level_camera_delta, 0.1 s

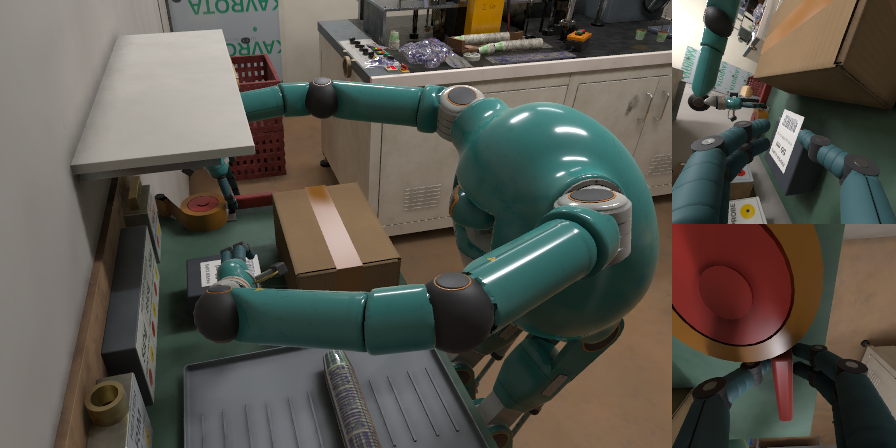R -265 689 1139, 24 97 6, -24 0 97, 20, tips 0 -21 145, 12 16 147, -12 16 147. L -155 582 720, -1 42 91, 38 84 -38, 30, tips 0 24 145, 12 -23 146, -12 -23 147. Base. Camera 727, 0 56 83, 100 0 0

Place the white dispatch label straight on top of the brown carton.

R500501500500500500506t500497500i500503500m500504500 L506536507500500500499t500500500i500500500m500500500 B500500500
